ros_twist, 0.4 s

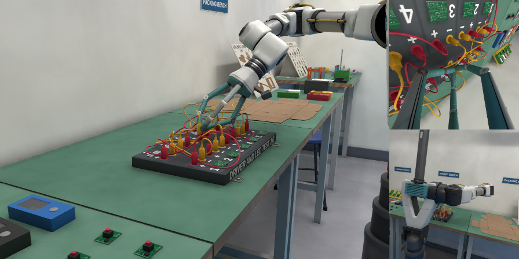R 504 84 868, 45 58 -68, 44 51 74, 2, tips 0 -3 197, 9 2 198, -9 2 198. Base. Camera 107 947 1102, 42 -87 -25, -90 -44 1

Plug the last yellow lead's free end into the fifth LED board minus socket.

twist: {linear: {x: 0.014, y: 0.018, z: -0.006}, angular: {x: -0.01, y: -0.03, z: 0.00}}
gripper: {position: 0.000}
thumb: {thumb_x: 0.000, thumb_y: 0.000, thumb_z: 0.000}
index: {index_x: 0.000, index_y: 0.000, index_z: 0.000}
middle: {middle_x: 0.000, middle_y: 0.000, middle_z: 0.000}
cmd_vel: {linear: {x: 0.000, y: 0.000}, angular: {z: 0.000}}
